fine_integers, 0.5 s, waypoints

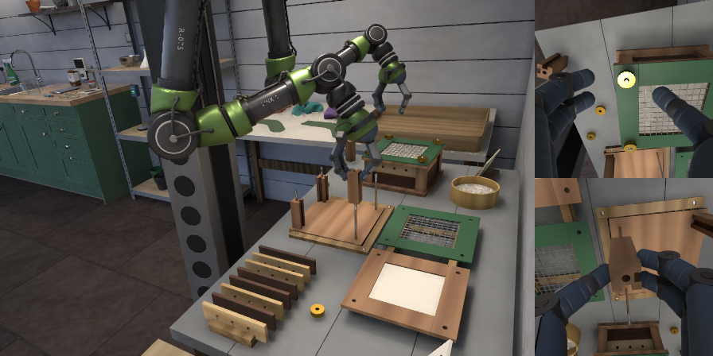R 332 -119 191, -4 3 -100, -97 25 5, 19, tips 0 -17 144, 12 19 146, -12 19 146. L 403 400 205, 0 0 -100, 88 -47 0, 53, tips 0 36 145, 12 -35 147, -12 -35 147. Base. Camera 415 -953 565, -31 86 -40, 95 29 -10
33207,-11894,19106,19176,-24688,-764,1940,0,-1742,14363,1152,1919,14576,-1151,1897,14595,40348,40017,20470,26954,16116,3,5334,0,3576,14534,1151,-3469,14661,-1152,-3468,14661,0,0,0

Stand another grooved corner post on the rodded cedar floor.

33146,-11859,17805,19181,-24688,-759,476,0,778,13152,1152,-555,13483,-1152,-685,13410,40345,40028,20467,26959,16120,4,5362,0,3577,14545,1152,-3533,14681,-1151,-3533,14680,2,0,0
